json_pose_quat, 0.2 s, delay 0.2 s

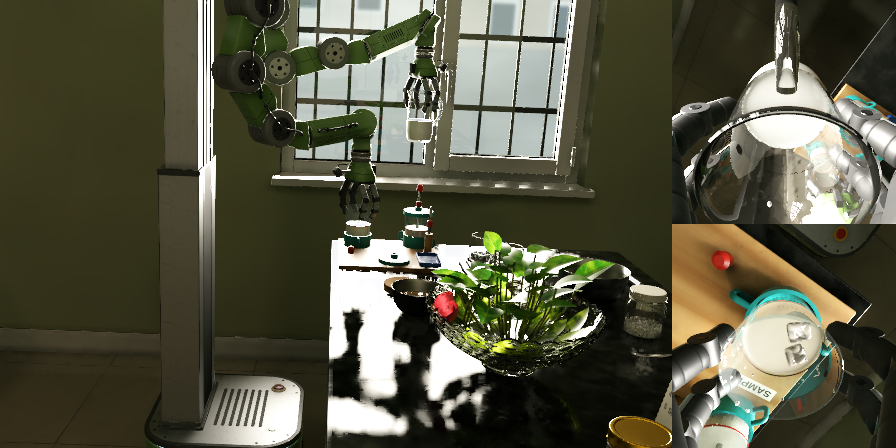R 369 32 872, 0 0 -100, -57 82 0, 62, tips 19 -41 146, 18 37 146, -18 38 146, -18 -42 146. L 562 294 1161, 0 0 -100, 50 -87 0, 65, tips 20 42 146, 18 -39 146, -18 -40 146, -18 43 146. Base. Camera 283 -2035 1354, 1 97 -24, 100 0 4
{"right": {"position": [0.369, 0.032, 0.872], "rotation": [0.000, -0.298, 0.954, 0.001], "gripper": 0.062, "thumb": [0.019, -0.041, 0.146], "index": [0.018, 0.037, 0.146], "middle": [-0.018, 0.038, 0.146], "ring": [-0.018, -0.042, 0.146]}, "left": {"position": [0.562, 0.294, 1.161], "rotation": [0.001, 0.966, 0.258, 0.001], "gripper": 0.065, "thumb": [0.020, 0.042, 0.146], "index": [0.018, -0.039, 0.146], "middle": [-0.018, -0.040, 0.146], "ring": [-0.018, 0.043, 0.146]}, "base": [0.000, 0.000, 0.000]}

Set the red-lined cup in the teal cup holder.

{"right": {"position": [0.369, 0.031, 0.861], "rotation": [0.003, -0.299, 0.954, 0.001], "gripper": 0.048, "thumb": [0.018, -0.033, 0.146], "index": [0.018, 0.018, 0.142], "middle": [-0.018, 0.020, 0.143], "ring": [-0.018, -0.019, 0.142]}, "left": {"position": [0.561, 0.293, 1.163], "gripper": 0.050, "thumb": [0.019, 0.010, 0.138], "index": [0.018, 0.008, 0.129], "middle": [-0.018, 0.007, 0.129], "ring": [-0.018, -0.006, 0.130]}}
